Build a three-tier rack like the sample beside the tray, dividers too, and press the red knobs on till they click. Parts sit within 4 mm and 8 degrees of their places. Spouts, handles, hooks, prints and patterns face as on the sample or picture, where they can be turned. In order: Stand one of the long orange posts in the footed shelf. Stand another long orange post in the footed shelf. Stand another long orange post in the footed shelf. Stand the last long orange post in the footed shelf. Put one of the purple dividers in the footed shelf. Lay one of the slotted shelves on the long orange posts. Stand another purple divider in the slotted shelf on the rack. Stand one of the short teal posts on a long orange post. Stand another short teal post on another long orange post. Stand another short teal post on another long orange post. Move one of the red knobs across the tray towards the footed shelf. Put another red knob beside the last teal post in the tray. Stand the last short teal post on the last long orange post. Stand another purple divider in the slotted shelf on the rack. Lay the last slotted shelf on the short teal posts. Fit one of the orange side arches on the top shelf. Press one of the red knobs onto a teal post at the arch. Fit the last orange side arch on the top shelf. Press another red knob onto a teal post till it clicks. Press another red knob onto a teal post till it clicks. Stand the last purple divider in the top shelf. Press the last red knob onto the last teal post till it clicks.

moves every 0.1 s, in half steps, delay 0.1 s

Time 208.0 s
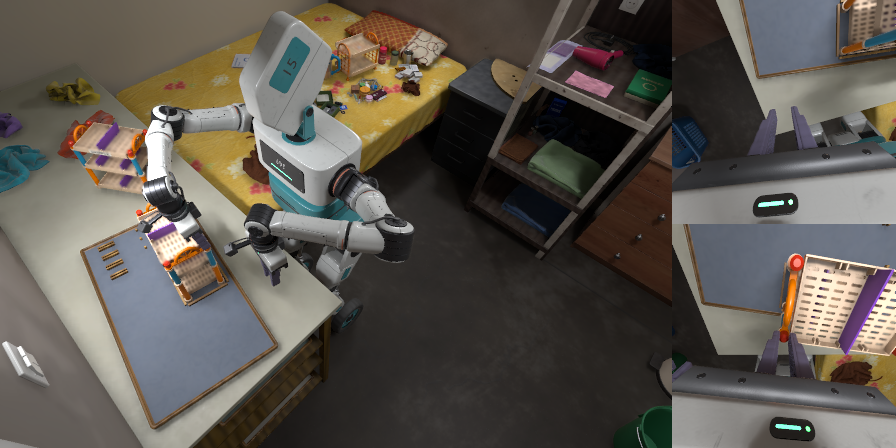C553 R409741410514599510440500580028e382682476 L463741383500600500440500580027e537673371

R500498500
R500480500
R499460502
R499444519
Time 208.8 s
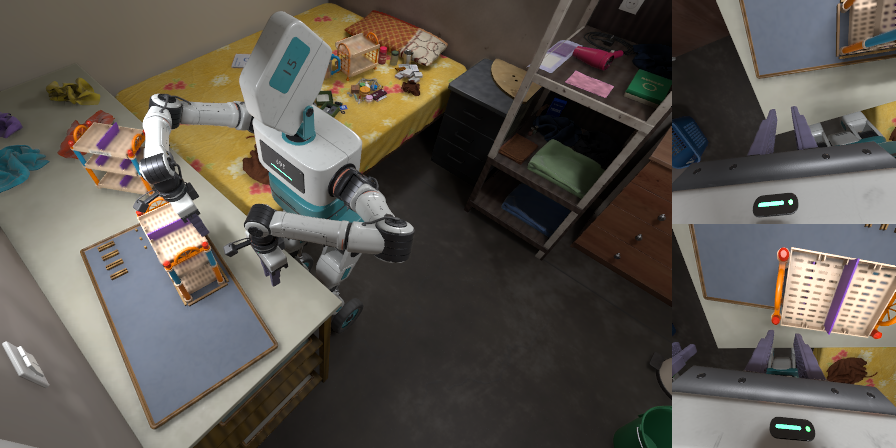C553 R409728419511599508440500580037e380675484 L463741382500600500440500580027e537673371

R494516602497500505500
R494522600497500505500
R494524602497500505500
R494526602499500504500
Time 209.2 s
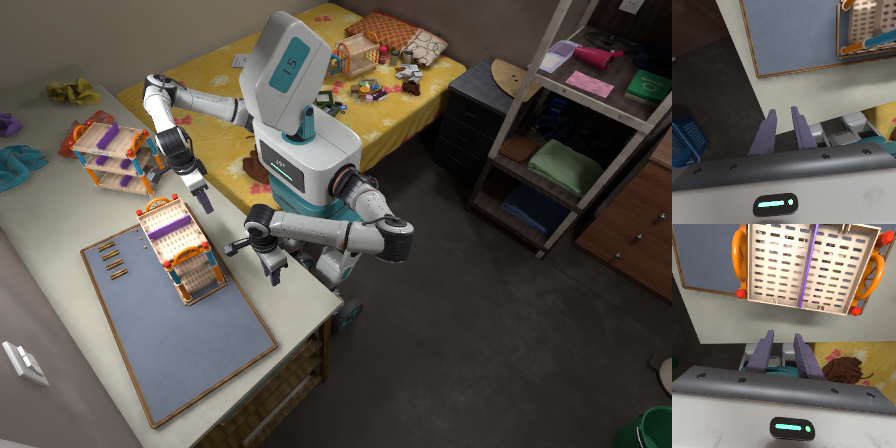C553 R407731441507600505440500580037e371675505 L463741382500600500440500580027e537673371

R493526602499500504500
R492526600497500505500
R493526598
R496522587499500502500
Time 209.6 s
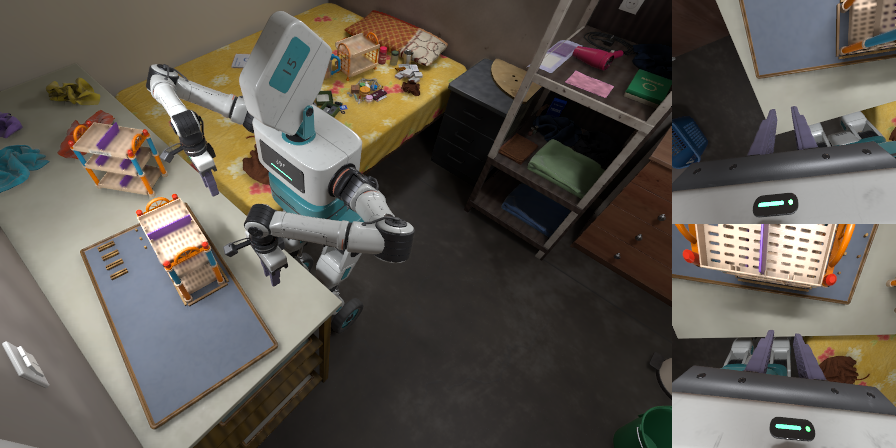C553 R406736463503600502441500580037e367680526 L463741382500600500440500580027e537673371

R496518572499500504500
R497514553
R498510536501500502500
R499504517
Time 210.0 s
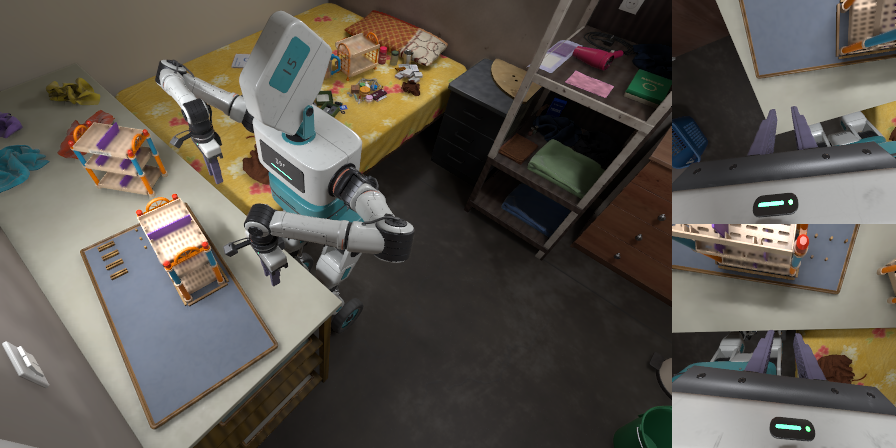C553 R405740479500600500441500580037e367686542 L463741383500600500440500580027e537673371

hold
R500500500
hold
hold
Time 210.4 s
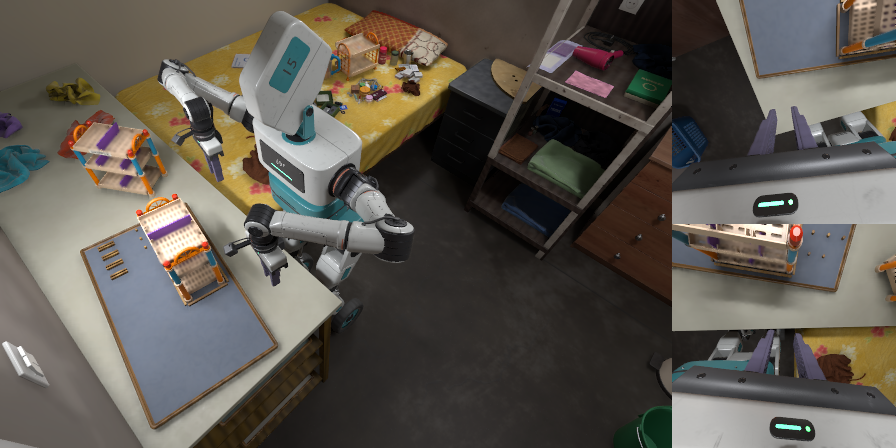C553 R405741481500600500440500580037e367687544 L463741382500600500440500580027e537673371

hold
hold
hold
hold
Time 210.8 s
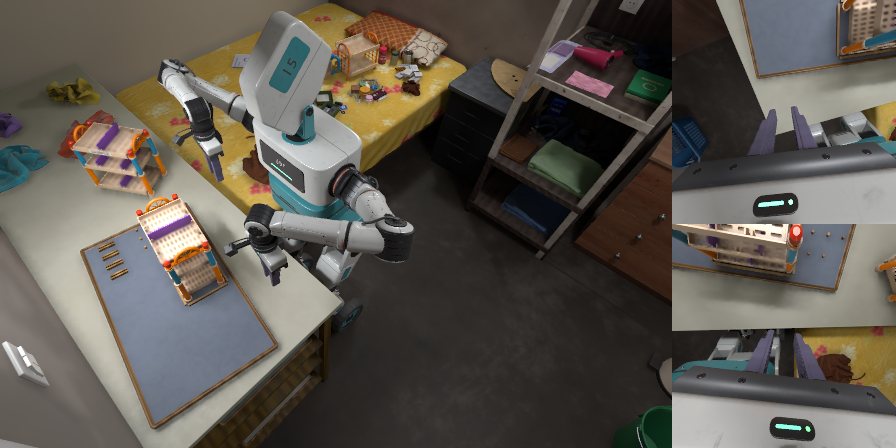C553 R405741481500600500441500580037e367687544 L463741382500600500440500580027e537673371

hold
hold
hold
hold
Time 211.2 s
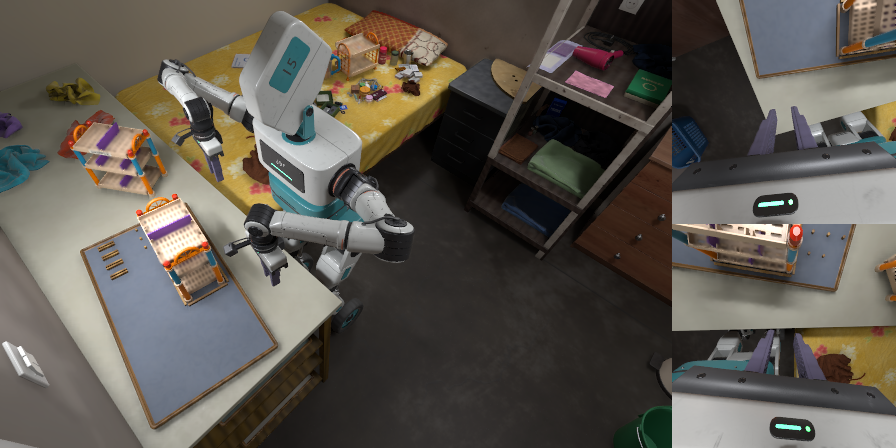C553 R405741481500600500441500580037e367687544 L463741383500600500440500580027e537673371

done
